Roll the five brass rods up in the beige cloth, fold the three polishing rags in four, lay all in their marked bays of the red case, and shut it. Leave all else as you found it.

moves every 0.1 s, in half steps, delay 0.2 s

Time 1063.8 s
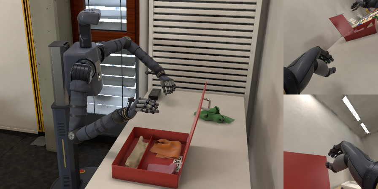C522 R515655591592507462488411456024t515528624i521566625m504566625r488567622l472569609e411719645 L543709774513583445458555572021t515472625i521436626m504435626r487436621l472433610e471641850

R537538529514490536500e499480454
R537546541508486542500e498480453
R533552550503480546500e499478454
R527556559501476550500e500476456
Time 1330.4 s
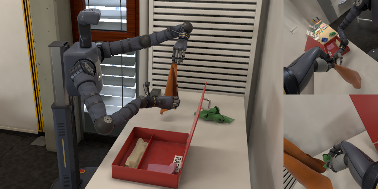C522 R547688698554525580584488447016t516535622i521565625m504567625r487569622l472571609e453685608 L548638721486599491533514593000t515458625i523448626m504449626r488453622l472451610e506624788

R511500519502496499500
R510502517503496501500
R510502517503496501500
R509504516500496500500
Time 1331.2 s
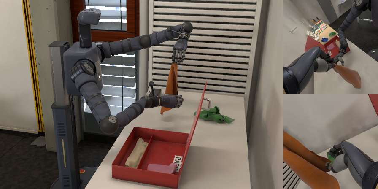C522 R551689707548523585588489454028t515525624i521568626m504568626r487569622l472571609e458687614 L548638721486599491533514593000t515458625i523448626m504449626r488453622l472451610e506624788

R503504510503496501500
R502506508
R502504503500498500500e495512507
hold
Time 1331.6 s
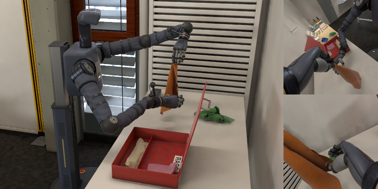C522 R552690709545521587589490456028t515525624i521568626m504568626r487569622l472571609e460688616 L548638721486599491533514593000t515458625i522448626m504449626r488453622l472451610e506624788

hold
hold
R500500500
hold
hold
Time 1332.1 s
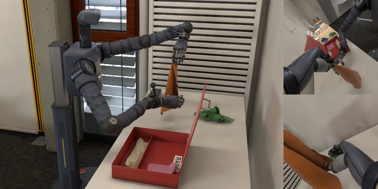C522 R553690709544521587590490457028t515525624i521568626m504568626r487569622l472571609e459690617 L548638721486599491533514593000t515458625i522448626m504449626r488453622l472451610e506624788

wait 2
R501500502
R502502503
R502504503
R503504505
R503504505
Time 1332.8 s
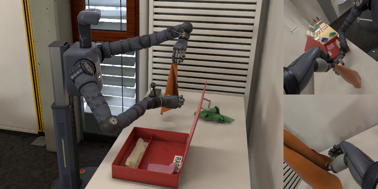C522 R553690709544521587590490457028t515525624i521568626m504568626r487569622l472571609e459690617 L548638721486599491533514593000t515458625i522448626m504449626r488453622l472451610e506624788

R503504505
R501502506
R500502504
hold
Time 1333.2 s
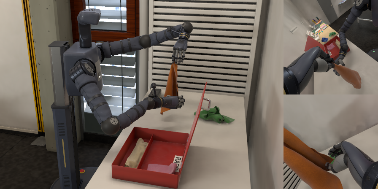C522 R554691711544521587590490457028t515525624i521568626m504568626r487569622l472571609e460691618 L548638721486599491533514593000t515458625i522448626m504449626r488453622l472451610e506624788

R500500500
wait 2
Rt500508500i500491500m500491500r500492500l500491500
Rt501504499i500497499m500498499r500493500l500493500
Rt502518495i500490497m500495498r500493500l500494500
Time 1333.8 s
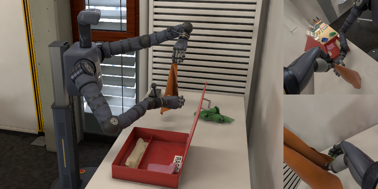C522 R554692711544521587590490457028t515525624i521568626m504568626r487569622l472571609e460691619 L548638721486599491533514593000t515458625i522448626m504449626r488453622l472451610e506624788

Rt500503501i500495500m500494500r500495500l501495500
Rt500500502i500498501m500496501r500496500
Rt499496503i500499502m500497501
Rt500503499i500498499m500498499
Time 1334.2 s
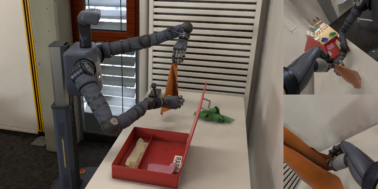C522 R554692711544521587590490457008t516536623i521559625m504560625r487560622l472562610e460691619 L548638721486599491533514593000t515458625i522448626m504449626r488453622l472451610e506624788

Rt502520493i499489496m500494498
Rt500502500i500498500m500499500
Rt501509497i500495499m500498499r500495500l500497500
Rt502515494i500491497m500497499r500494500l500495500
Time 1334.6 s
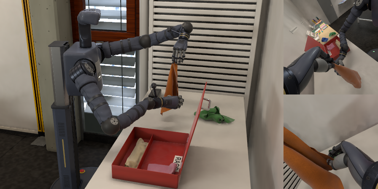C522 R554692711544521587590490457000t516541622i521555624m504556624r487558622l473560610e460691619 L548638721486599491533514593000t515458625i522448626m504449626r488453622l472451610e506624788

Rt502515494l500494500
Rt501510497i499494498m500498500
Rt501506498i499495498r500498500
Rt501502499i499496499m500501500
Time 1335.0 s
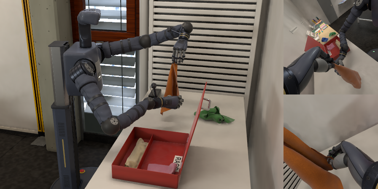C522 R554692711544521587590490457000t515543622i521555625m504554624r487553622l473555610e460691619 L548638721486599491533514593000t515458625i522448626m504449626r488453622l472451610e506624788

Rt501501500i500496499m500501500r500498500l500499500
Rt501499500i500497499
Rt501500500
Rt502507498i499494498m500498500
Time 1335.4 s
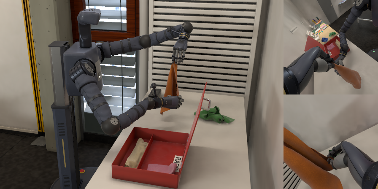C522 R554692711544521587590490457000t514542623i521555625m504555624r487551622l473553610e460691619 L548638721486599491533514593000t515458625i523448626m504449626r488453622l472451610e506624788

Rt502514495i499491497m500496499
Rt503515494i499490496
Rt503515494
Rm500497499l500499500
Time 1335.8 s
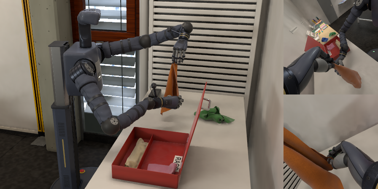C522 R554692711544521587590490457000t514542623i521555625m504553624r487550622l473552610e460691619 L548638721486599491533514593000t515458625i522448626m504449626r488453622l472451610e506624788

hold
Ri500489496
Rr500499500
Rt503515494
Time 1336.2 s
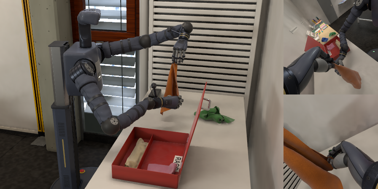C522 R554692711544521587590490457000t514543623i521555625m504553624r487550622l472552610e460691619 L548638721486599491533514593000t515458625i522448626m504449626r488453622l472451610e506624788

hold
hold
hold
hold
hold
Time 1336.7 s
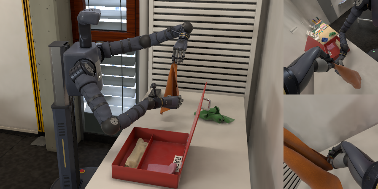C522 R554692711544521587590490457000t515543623i522554625m504553624r487549622l473552610e460691619 L548638721486599491533514593000t515458625i522448626m504449626r488453622l472451610e506624788

hold
hold
hold
hold
hold
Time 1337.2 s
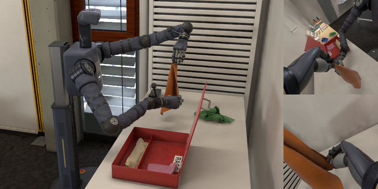C522 R554692711544521587590490457000t515543623i522554625m504553624r487549622l473552610e460691619 L548638721486599491533514593000t515458625i522448626m504449626r488453622l472451610e506624788

hold
hold
hold
R497492495495500499500 L502500508500494500500
R494486490488498500500 L504500516498488501500
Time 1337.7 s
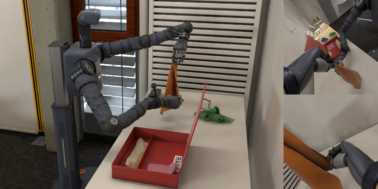C522 R554692711544521587590490457000t515543623i522554625m504553624r487549622l473552610e460691619 L548638721486599491533514593000t515458625i522448626m504449626r488453622l472451610e506624788

R488478484481498499500 L506500527499482503500e493502543
R486474480477498500500 L507502533499478503500
R487472477475496501500 L507502533498476501500
R487470477474496499500 L506502531497476502500
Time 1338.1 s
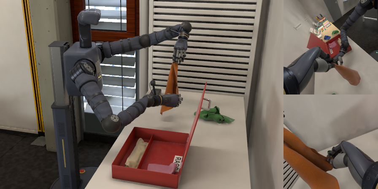C522 R552688708544530585590485459000t515543623i522554625m504553624r487549622l473552610e461686615 L549638725486598489522514596000t515458625i522448626m504449626r488453622l472451610e506624793

R485468478474498499500 L507504528498474504500
R486468480475498501500e510436473 L506504527499474503500
R488468484473496501500 L503504521498476501500
R488468484472496500500 L503504517497476502500
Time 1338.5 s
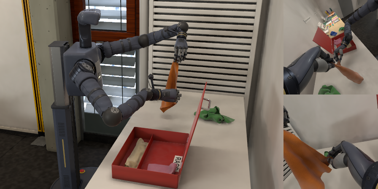C522 R549682703542546578591477464000t515543623i522555625m504553624r487549622l473552610e463673608 L551639732486598485503516599000t515458625i522448626m504449626r488453622l472451610e504627804

R488466486475494501500 L502504512498476501500
R489466485478490501500 L503506510498478501500
R490464487477488504500 L502506508498478501500
R490464487477488504500 L500506509498478501500e484496532
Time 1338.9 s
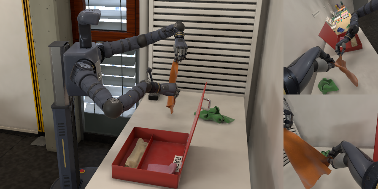C522 R546676699539561569592471473000t515544623i522555625m504553624r487549622l473552610e465660603 L552640735489598481485517597000t515458625i522448626m504449626r488453622l472451610e501629813

R491462489477486504500 L500508507498478501500
R491462489477488504500 L500508507498478501500
R493462488477488504500 L501510506498480501500
R493462488478488506500 L501510506498480501500
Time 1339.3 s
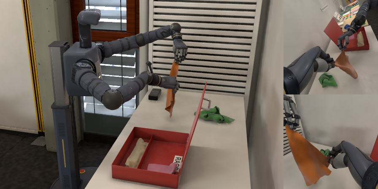C522 R544668696531573561595471487000t515544623i522555625m504553624r487549622l473552610e465648601 L552642737491597478469518593000t515458625i522448626m504449626r488453622l472451610e498629820

R492462491478488506500e500446500 L500510504498478501500
R491460492477488504500e502450503 L499510505497478499500
R492458493477488504500 L499512505499478498500
R493458495477488504500 L499514503500478500500
